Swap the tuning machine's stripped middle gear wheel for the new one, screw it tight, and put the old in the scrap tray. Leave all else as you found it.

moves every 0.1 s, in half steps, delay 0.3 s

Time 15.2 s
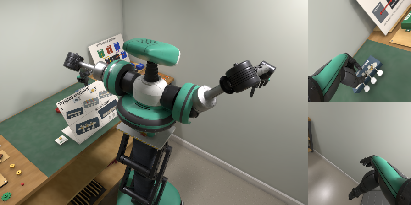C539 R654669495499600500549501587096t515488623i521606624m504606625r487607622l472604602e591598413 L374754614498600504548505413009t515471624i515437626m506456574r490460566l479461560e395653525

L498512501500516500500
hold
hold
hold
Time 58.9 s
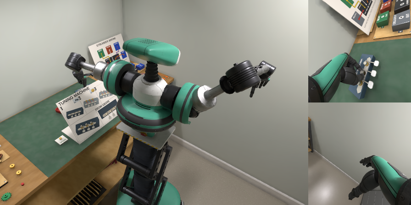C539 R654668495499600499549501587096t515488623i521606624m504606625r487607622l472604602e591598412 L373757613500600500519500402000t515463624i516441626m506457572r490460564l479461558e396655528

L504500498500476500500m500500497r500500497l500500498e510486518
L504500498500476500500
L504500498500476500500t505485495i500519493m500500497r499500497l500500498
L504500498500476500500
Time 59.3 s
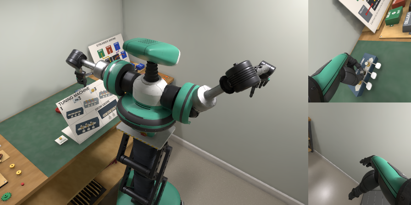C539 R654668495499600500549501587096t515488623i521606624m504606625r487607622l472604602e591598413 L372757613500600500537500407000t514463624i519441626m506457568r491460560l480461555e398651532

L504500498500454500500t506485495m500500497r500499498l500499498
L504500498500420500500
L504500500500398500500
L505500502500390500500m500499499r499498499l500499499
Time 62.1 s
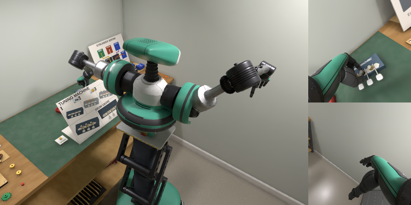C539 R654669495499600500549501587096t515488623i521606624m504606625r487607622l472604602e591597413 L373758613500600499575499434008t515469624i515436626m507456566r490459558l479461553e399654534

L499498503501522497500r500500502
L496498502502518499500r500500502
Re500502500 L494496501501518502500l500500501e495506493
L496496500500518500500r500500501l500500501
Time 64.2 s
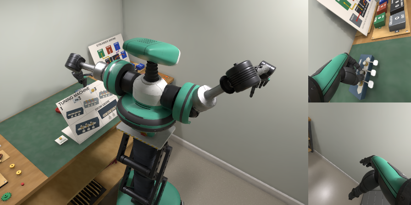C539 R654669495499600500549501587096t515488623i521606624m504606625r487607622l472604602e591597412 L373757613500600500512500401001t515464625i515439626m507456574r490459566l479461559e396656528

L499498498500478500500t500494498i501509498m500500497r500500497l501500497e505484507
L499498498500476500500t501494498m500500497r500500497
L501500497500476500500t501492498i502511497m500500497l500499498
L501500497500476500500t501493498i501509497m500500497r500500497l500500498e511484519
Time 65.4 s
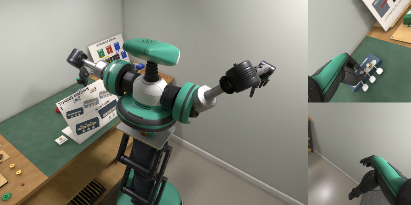C539 R654668495499600500549501587096t515488623i521606624m504606625r487607622l472604602e591598412 L373757613500600500564500423000t515464624i516442626m507456564r490459557l478459552e398651532

L503502501500388500500
L503502501500398500500
L504500500498414501500
L503500501497426499500
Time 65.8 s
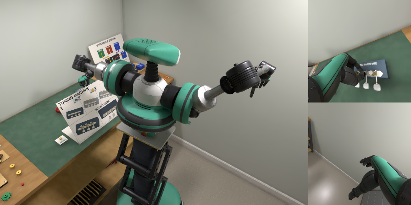C539 R654669495499600500549501587096t515488623i521606624m504606625r487607622l472604602e591598412 L373757613500600501600500492000t513464624i517442625m507455563r490458556l478458551e401662537

L504502500499446498500t506483494r500499500
L506500498500474500500
hold
hold
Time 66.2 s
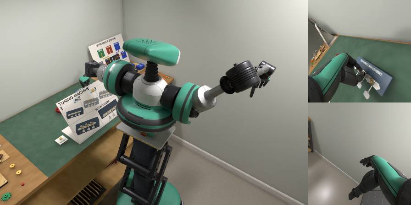C539 R654668495499600500549501587096t515488623i521606624m504606625r487607622l472604602e591598412 L373757613500600500587500550000t513464624i517442625m507455563r489458556l478458551e414677547

Lt504484494i502515494
L503500501499504498500t502492498i501507498
L503500501500512500500t499500500i500501500
L501500502500538500500t500501500i500499500
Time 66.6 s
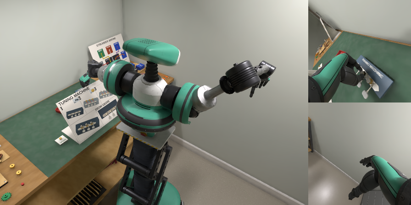C539 R654668495499600500549501587096t515488623i521606624m504606625r487607622l472604602e591598412 L373757613500600500584500555000t515464624i517442625m507455563r490457556l478458551e418679550

L500502500500564500500t500502500
L499500498499580498500t500503500i500499499
L499498498499594498500t500503500i500499499
L500498500499606498500i500498500
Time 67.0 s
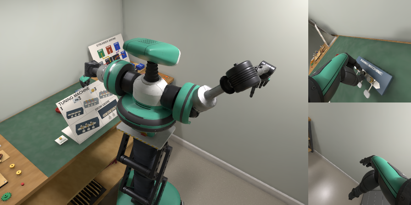C539 R654669495499600499549501587096t515488623i521606624m504606625r487607622l472604602e591598412 L373757613499600500592501538003t515465624i516439626m507455563r490457556l478458551e413677547

L499498498499610498500m500500502r500501501l500501501
L499498498499608498500t500501500i499499500m500501505r500502503l501502502
L499498498501602497500m500502507r500503504l501502503
L497498499500594496500m500502505r500501506l501501505
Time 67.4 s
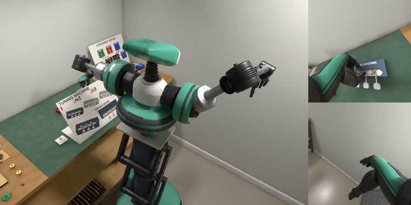C539 R654668495499600500549501587096t515488623i521606624m504606625r487607622l472604602e591598412 L373757613499600500595501469007t515468624i517438625m507455563r490457556l478458551e401662537

L497498499501570497500m500501503
L496496502502540499500m500500502l500500503
L499496503500524500500r500500502
L499498503500518500500i500502500m499499502r500500501
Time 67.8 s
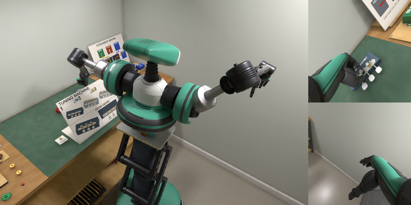C539 R654668495499600500549501587096t515488623i521606624m504606625r487607622l472604602e591598412 L373757613500600499552499415007t515469624i516436626m507457570r490460562l479461556e399651533

Re498500501 L496498502502516499500i500501500e495508493
L496498500502518499500
L498498501500520500500
L498500501500520500500m500500501r500500501l501500501
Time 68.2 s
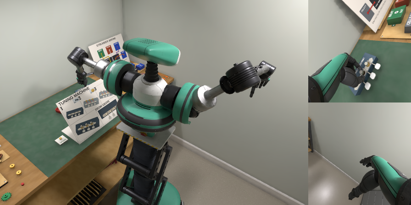C539 R654669495499600500549501587096t515488623i521606624m504606625r487607622l472604602e591598412 L373757613500600499536500407007t515469624i516437626m506457572r490459564l478461558e399649534

L500500500500520500500
L503500501500520500500m500500502r500500501l500500501
L503498501500520500500l500500501
L503498501500518500500r500500501
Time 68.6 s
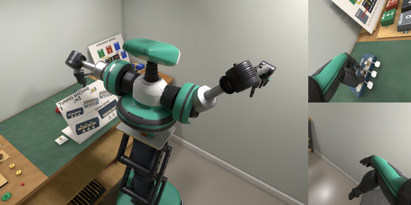C539 R654668495499600500549501587096t515488623i521606624m504606625r487607622l472604602e591598413 L372757613500600500522500402007t515469624i516437626m506457573r490459565l479461559e396654529

L500498500500512500500
hold
L500500500
hold
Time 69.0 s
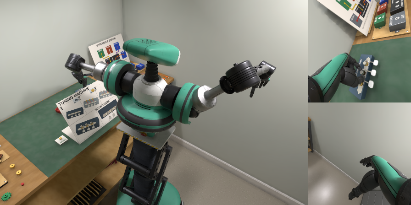C539 R654669495499600500549501587096t515488623i521606624m504606625r487607622l472604602e591598413 L373757613500600500510500400007t515469624i516437626m506457574r490459566l479461559e396657527

Lt500499500i500503500
Lt500496500i500505500
L500500500500498500500i500505500
L500500500500496500500t500496500i500501499
L500500500500496500500t500497500i500500499
L500500500500494500500t500501500i500502499
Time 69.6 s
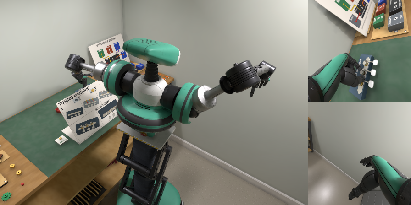C539 R654669495499600500549501587096t515488623i521606624m504606625r487607622l472604602e591598413 L373757613500600500509500400005t515468624i516439626m506457574r490459566l479461560e396657527

L500500500500492500500t500496499i501509498m500500499r500500499l500500499
L499500498500488500500t501489496i502515496m500500497r500500497l500500497
L499500498498482501500t502484494i503518493l501500497
L499500498500476500500m500500497r500500497
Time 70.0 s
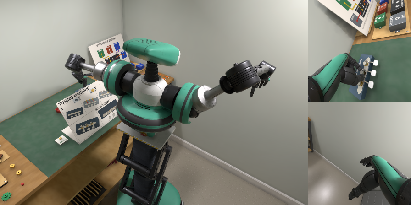C539 R654669495499600500549501587096t515488623i521606624m504606625r487607622l472604602e591598413 L373757613500600500513500401002t515465624i516440625m506456574r490459566l479461559e396656528

L501500497500476500500m500500497r500500497l501499498e509482516
L501498497500476500500i503517494m500500497l501499498
L501500497500476500500m500500497r500500497l500500498e509486516
L503500497500476500500m500500497l500500498
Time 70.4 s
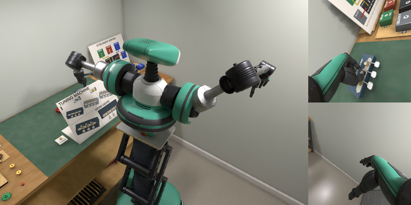C539 R654669495499600499549501587096t515488623i521606624m504606625r487607622l472604602e591598413 L373757613500600500527500404000t515464624i516442625m506456571r490459562l479461556e397652531

L503500497500476500500m500500497r500499497l500500498
L501500497500476500500
L501500497500454500500m500500497r500499498l500499498
L502502499500420500500
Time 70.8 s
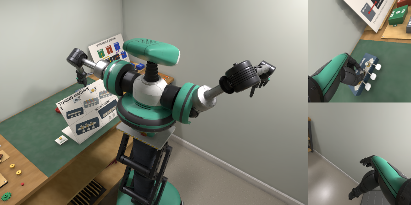C539 R654668495499600499549501587096t515488623i521606624m504606625r487607622l472604602e591598413 L373757613500600500543500410000t514463623i516441626m506456567r490459559l479460554e398651532

L502502499500396500500
L503500501498388501500m500499498r500499499l500499499
L503500501498388501500
L503500501498388501500
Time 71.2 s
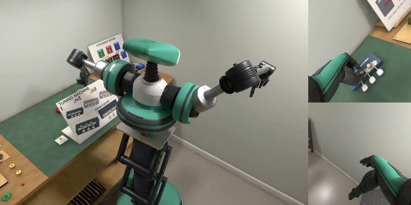C539 R654668495499600500549501587096t515488623i521606624m504606625r487607622l472604602e591598413 L373757613500600500569500428000t515464623i516442626m506456564r490458557l478459552e398652533

L504502500500396500500
L504502500500412500500
L504500500498422501500t504484495r499499499
L504500500498444501500
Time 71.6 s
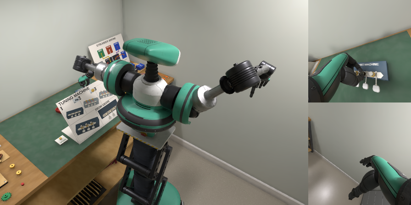C539 R654669495499600500549501587096t515488623i521606624m504606625r487607622l472604602e591598413 L373757613500600501600500500001t514465624i516443625m506455562r490458556l478458551e403666539

L506502499497472499500
hold
hold
L504500500502502499500t503485495i502515494
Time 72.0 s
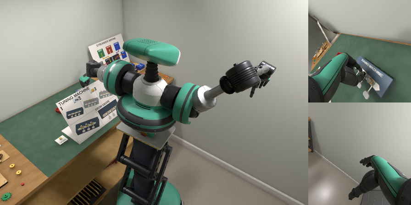C539 R654669495499600500549501587096t515488623i521606624m504606625r487607622l472604602e591598413 L373757613499600500585501552001t514465624i516443625m506455562r490457556l478458551e417679549

L504500500502506499500t501493498i501507498
L503500503499514498500t499500500i501500500
L501502502499540498500t499501500i500499500
L501502502499568498500t500502500i500499500
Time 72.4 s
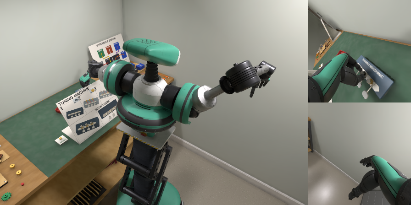C539 R654669495499600500549501587096t515488623i521606624m504606625r487607622l472604602e591598413 L373757613499600500583501555001t515465624i516443625m506455562r489457556l478458551e418679550

L499500498499586498500t500503500i500499499
L499498498499600498500t500503500
L501498497499608498500t500501500i500499500
L501498497499610498500t500501500i499498500m500500502r500501502l500501501
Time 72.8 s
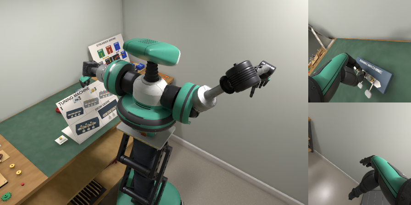C539 R654669496499600499549501587096t515488623i521606624m504606625r487607622l472604602e591598413 L373758613499600500595501530003t515466624i516440626m506455562r489457556l478458551e409674544

L499498498501608497500
L498498501501602497500l500500501
L497498499499590498500m500501501r500500501l501500501
L497496499501562497500m500501501
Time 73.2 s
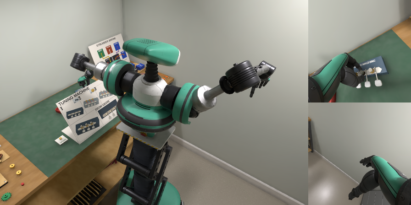C539 R654668495499600500549501587096t515488623i521606624m504606625r487607622l472604602e591598413 L373758613499600499590500456007t515468624i516438626m506455563r490457556l478458551e400657535

L496496502502536499500
L499498503502522499500i500502500
L499498503500518500500
Re501500502 L496496502500518500500e495508493
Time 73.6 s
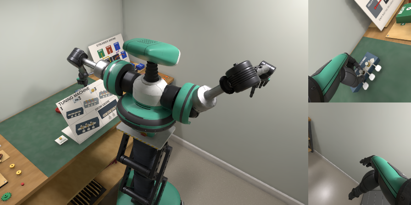C539 R654668495499600500549501587096t515488623i521606624m504606625r487607622l472604602e591598413 L373758613500600499547499412008t515469624i515436625m506456565r490458558l478459552e399650533

L496498502500518500500
L498498501500520500500m500501503r500501503l500501502
L497500499500520500500m500502504r500502503l500500503
L502500499499520498500m500500507r500502504l500501503
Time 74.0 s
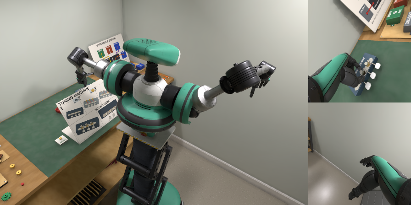C539 R654669495499600500549501587096t515488623i521606624m504606625r487607622l472604602e591598413 L373757613499600499534500406007t515469624i515437626m506456565r490458558l478459552e399650533

L503500501500520500500i500499500r500502503l500500503
L503500501500520500500i500499500r500501503
L501500502500518500500m500500502
L501498502i500501500m500500502r500500502l501500501
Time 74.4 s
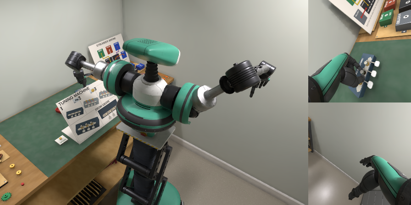C539 R654668495499600500549501587096t515488623i521606624m504606625r487607622l472604602e591598413 L372757613500600499521499402006t515469624i515437626m507458569r490460561l478460555e396654529

Li500501500r500499501
Lr500499501l500500501
Lr500499501l500501501
Lt500497501i500505500l501501502
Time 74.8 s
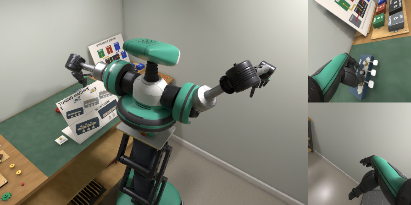C539 R654669495499600500549501587096t515488623i521606624m504606625r487607622l472604602e591598413 L373757613500600500509500400007t515469624i515436626m507457573r490461564l478460557e396657528

Lt500496500i500506500
L500500500500498500500t501495500i501506500
L499500498500496500500t500495500i500501499
L501500497500496500500t500499500i501504499
L501500497500494500500t501493498i502511497m500500499r500500499l500500499
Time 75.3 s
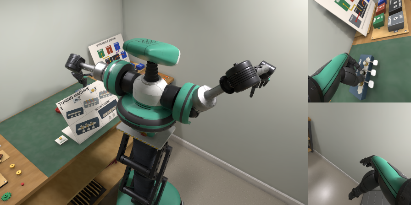C539 R654669495499600500549501587096t515488623i521606624m504606625r487607622l472604602e591598413 L373757613500600500509500400003t515466625i515439626m507457574r490460566l479461559e396657528

L500500500500490500500t502488495i503518494m500500497r500500497l500500497
L499500498500484500500t502484494i503521492
L499500498500480500500m500500497r500500497l501500497
L501500497500478500500m500500497r500500497e507484510
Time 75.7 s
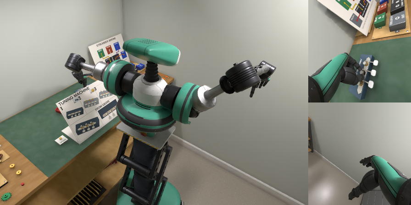C539 R654669495499600500549501587096t515488623i521606624m504606625r487607622l472604602e591598413 L373757613500600500514500401000t515464624i516440626m507456573r490460566l479461559e396655528

L501500497500476500500m500500497l501499498
L501500497500476500500m500500497r500500497l500500498
L503500497500476500500e510484518
L504500498499476498500m500500497r500499497l500500498
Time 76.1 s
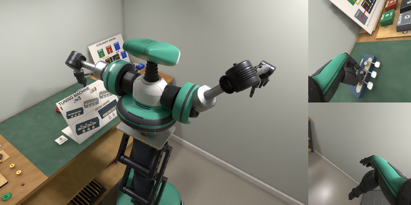C539 R654669495499600499549501587096t515488623i521606624m504606625r487607622l472604602e591598413 L373757613500600500528500404000t515463624i516442626m507456569r490460562l479460555e397652531

L504500498500476500500
L504500498500474500500m500500497r500499498l500499498
L504500498500448500500
L504502498498416501500
